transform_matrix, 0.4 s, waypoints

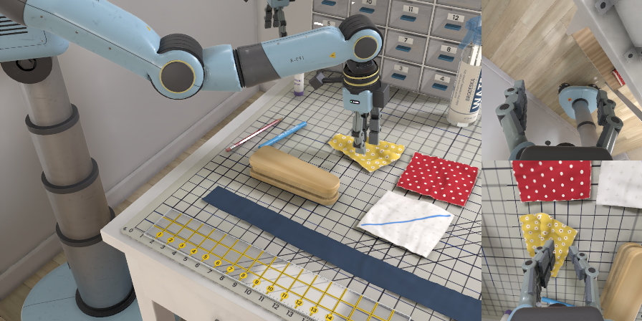R 646 -330 45, 13 -3 -99, -68 -73 -7, 25. L 615 241 31, 0 0 -100, 0 -100 0, 104. Camera 265 -1106 665, 13 78 -61, 98 -20 -4
right matrix: 0.722 -0.678 0.135 0.646 -0.682 -0.731 -0.027 -0.330 0.117 -0.072 -0.990 0.045; gripper: 0.025
left matrix: 1.000 0.000 0.000 0.615 0.000 -1.000 0.001 0.241 0.000 -0.001 -1.000 0.031; gripper: 0.104

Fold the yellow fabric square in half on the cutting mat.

right matrix: 0.687 -0.717 0.119 0.652 -0.719 -0.694 -0.028 -0.340 0.103 -0.067 -0.992 0.017; gripper: 0.010
left matrix: 1.000 0.000 0.000 0.615 0.000 -1.000 0.001 0.241 0.000 -0.001 -1.000 0.030
